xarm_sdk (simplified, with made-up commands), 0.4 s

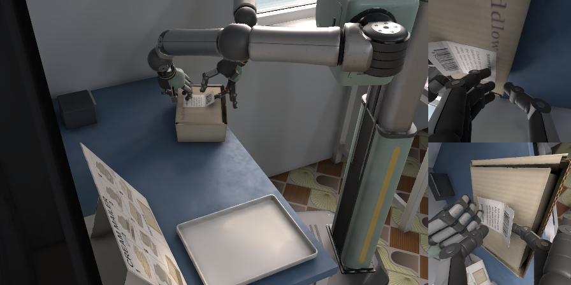R 450 -190 910, 61 6 -79, -78 -10 -61, 36, tips 0 -28 145, 23 101 130, 0 25 147, -23 103 129. L 559 -207 900, -24 -49 -84, 97 -5 -24, 14, tips 0 16 145, 23 -24 150, 0 -15 147, -23 -14 147. Base. Camera 548 1230 1820, -6 -78 -62, -100 7 1
right.set_servo_cartesian([450.5, -190.5, 909.8, -142.2, -0.7, -83.2])
right.set_gripper_position(241)
right.move_thumb(0.0, -28.4, 144.8)
right.move_index(23.0, 101.4, 130.4)
right.move_middle(0.0, 25.1, 147.2)
right.move_ring(-23.0, 102.5, 129.3)
left.set_servo_cartesian([558.7, -207.4, 899.7, -163.9, 28.8, 95.0])
left.set_gripper_position(92)
left.move_thumb(0.0, 16.1, 145.3)
left.move_index(23.0, -23.5, 149.5)
left.move_middle(0.0, -15.3, 147.0)
left.move_ring(-23.0, -14.3, 146.5)
base.move(0.0, 0.0, 0.0)

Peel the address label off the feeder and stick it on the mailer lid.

right.set_servo_cartesian([446.8, -190.3, 910.4, -142.6, -0.6, -83.1])
right.set_gripper_position(252)
right.move_thumb(0.0, -29.0, 144.7)
right.move_index(23.0, 103.3, 129.1)
right.move_middle(0.0, 26.4, 145.5)
right.move_ring(-23.0, 102.5, 129.5)
left.set_servo_cartesian([559.6, -206.8, 890.6, -165.0, 29.2, 94.7])
left.move_thumb(0.0, 16.9, 145.5)
left.move_index(23.0, -8.0, 145.8)
left.move_middle(0.0, -15.5, 147.1)
base.move(-0.2, 0.1, 0.0)
